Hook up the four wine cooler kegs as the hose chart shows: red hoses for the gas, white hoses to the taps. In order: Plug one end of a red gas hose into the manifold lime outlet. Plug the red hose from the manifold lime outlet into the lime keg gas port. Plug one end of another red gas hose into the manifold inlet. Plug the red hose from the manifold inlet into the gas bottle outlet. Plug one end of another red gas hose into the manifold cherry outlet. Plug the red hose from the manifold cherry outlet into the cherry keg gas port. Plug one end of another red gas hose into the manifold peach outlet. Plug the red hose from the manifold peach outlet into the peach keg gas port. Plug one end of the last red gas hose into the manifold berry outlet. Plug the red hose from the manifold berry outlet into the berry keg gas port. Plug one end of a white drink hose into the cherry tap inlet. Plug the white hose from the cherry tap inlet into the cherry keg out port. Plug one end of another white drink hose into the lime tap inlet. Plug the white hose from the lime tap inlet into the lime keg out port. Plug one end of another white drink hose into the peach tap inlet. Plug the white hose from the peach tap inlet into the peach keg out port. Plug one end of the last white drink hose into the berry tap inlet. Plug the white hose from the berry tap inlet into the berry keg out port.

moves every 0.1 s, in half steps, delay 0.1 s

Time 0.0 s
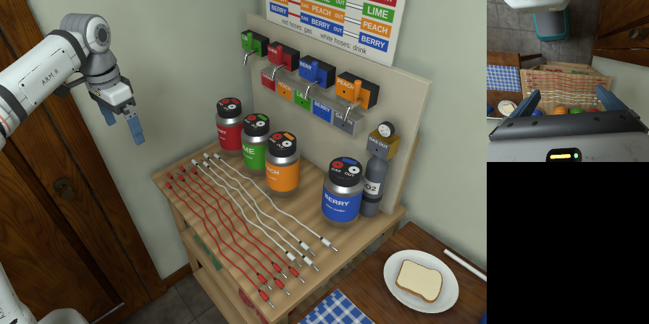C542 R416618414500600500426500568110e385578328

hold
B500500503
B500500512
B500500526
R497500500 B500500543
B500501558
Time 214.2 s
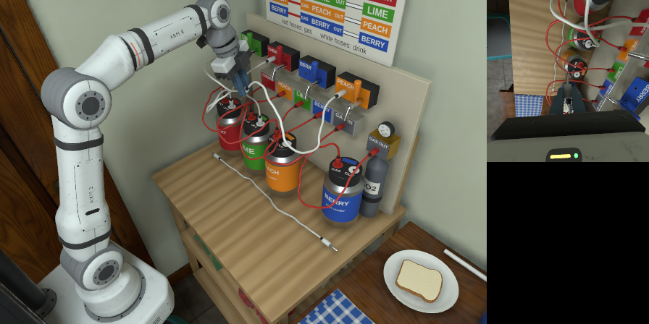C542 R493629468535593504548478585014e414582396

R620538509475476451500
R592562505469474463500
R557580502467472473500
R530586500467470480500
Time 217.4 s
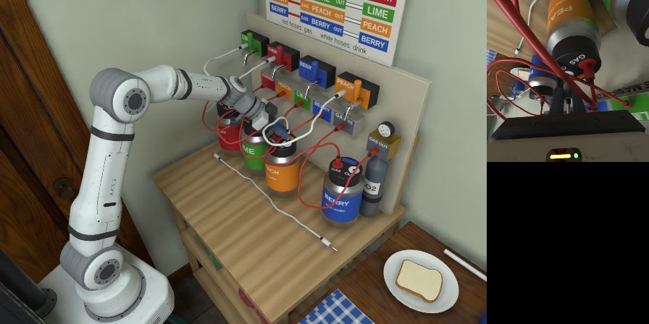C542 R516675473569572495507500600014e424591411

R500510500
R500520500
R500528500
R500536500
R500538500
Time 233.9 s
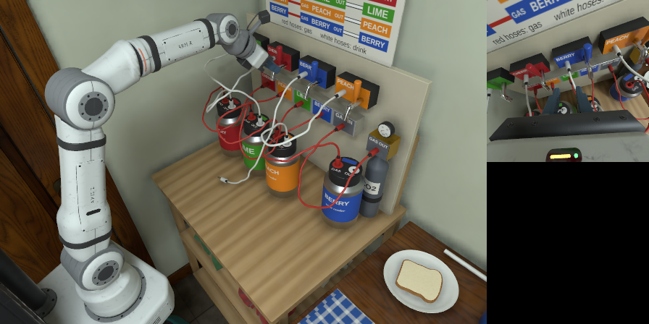C542 R505622486554571545542524413031e411580391

R376502459559560571500
R374514463554560574500
R373520466549560578500
R380536468543562580500
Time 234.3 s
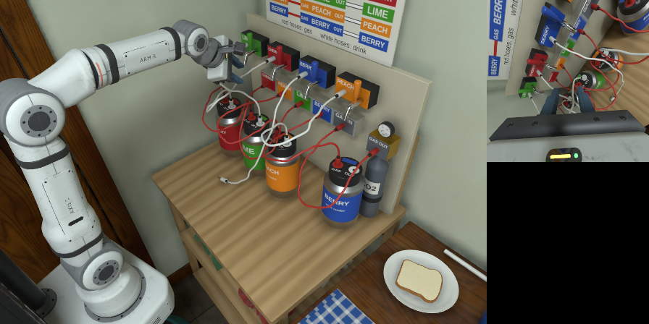C542 R479622477541572556483566427035e395576374

R389556474537562585500
R404580480528562587500
R422594487520564588500
R440604493511566587500
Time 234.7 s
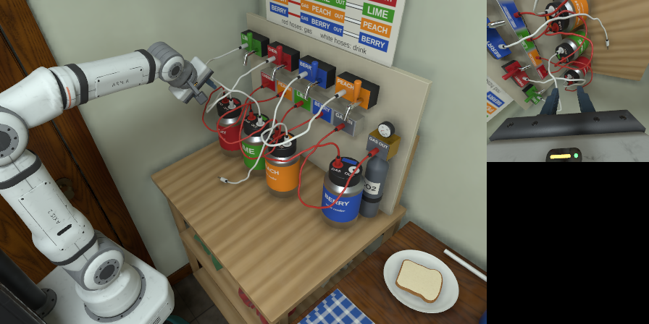C542 R454635471522575562416547472035e386575363

R455608497504568585500
R467610500500570583500
R474610502496574581500
R478608504492576579500
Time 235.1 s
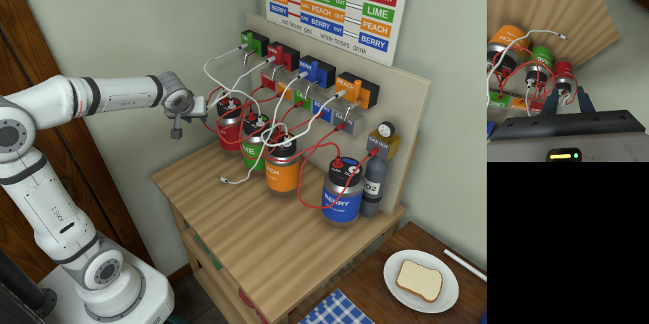C542 R446654471506581559401496515035e389575367

R481608505490576576500
R482606503486576574500
R482606503482578572500
R482606503479580569500
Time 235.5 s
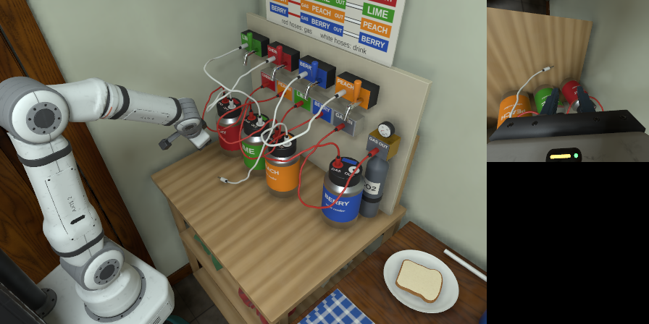C542 R441680472489584553447450569035e402577383

R482606503477582565500
R485604504474582565500
R488604507473582563500
R500594513475578557500
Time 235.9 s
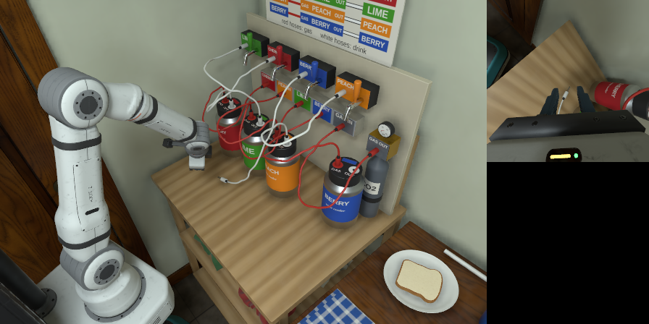C542 R438699473479585548511453588035e411581395

R512582519476572548500
R531566527484552532500
R545552536492532516500
R557546542498514507500
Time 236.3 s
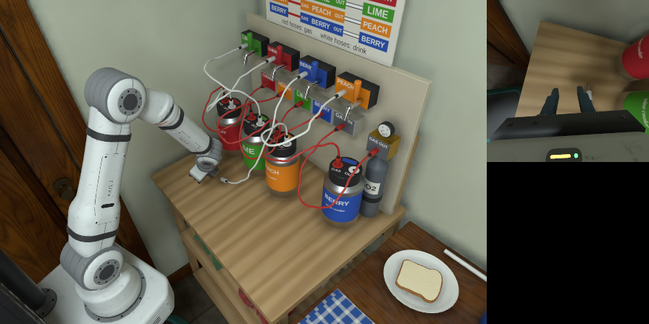C542 R441717477473584546565480574035e424591409

R561546544
R556542540
R545532533
R527518519
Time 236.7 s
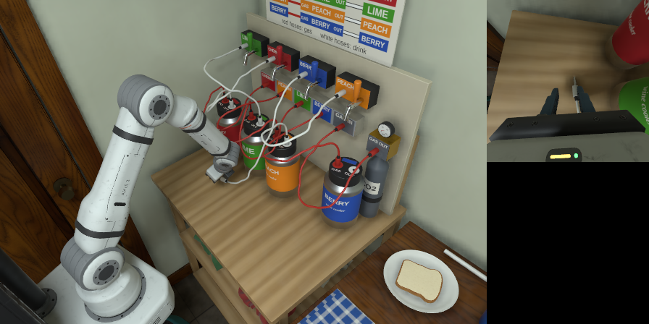C542 R453727486472584547570484570035e434601418

hold
hold
hold
hold
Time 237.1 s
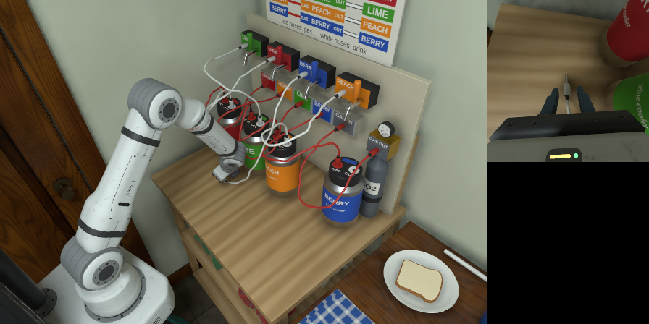C542 R456729488473584547570483570035e437604420

R495516506496502495500
R491532512492504493500
R494538509494504495500
R504532502
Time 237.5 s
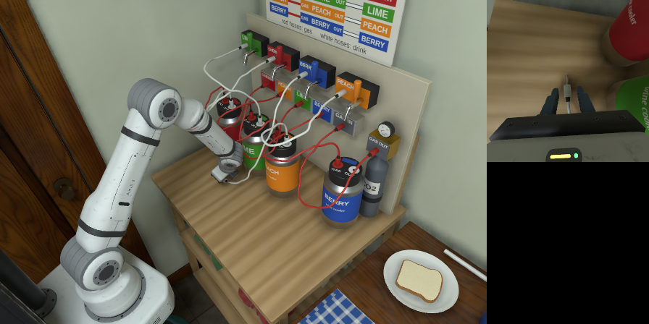C542 R455733490476586545570484569035e436606424

R506520498
hold
hold
R500498500500500500464
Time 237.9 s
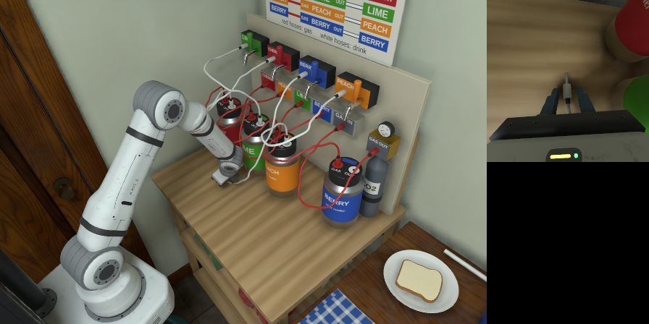C542 R456737490477587544571484569035e437608425

hold
hold
hold
hold
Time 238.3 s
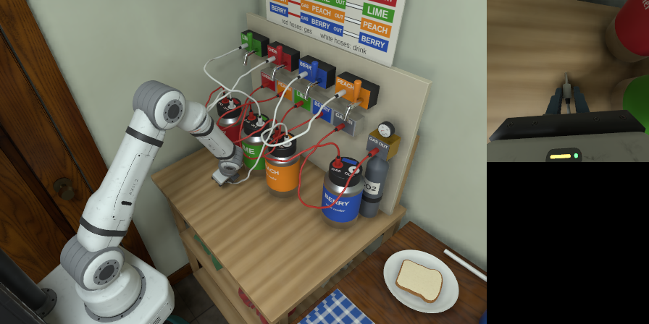C542 R456737490477587544571484569018e437608425

hold
hold
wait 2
R483476488
R465448474500498500500
